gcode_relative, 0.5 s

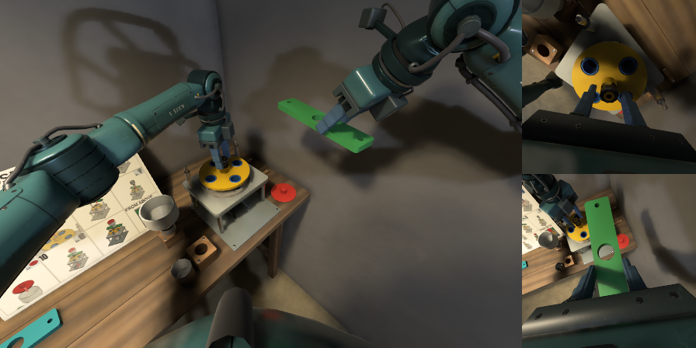R 453 -178 386, 47 28 -84, 49 -87 -1, 47. L 606 52 199, -3 -7 -100, 94 -34 -1, 44. Base. Camera 113 -8 578, 74 -7 -67, -10 -99 0

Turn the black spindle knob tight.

T1 G91 G1 X0.0 Y0.0 Z0.0 A0.0 B0.0 C0.0 S35.6
T2 G91 G1 X0.8 Y0.3 Z-1.6 A4.0 B-1.6 C0.0 S44.5
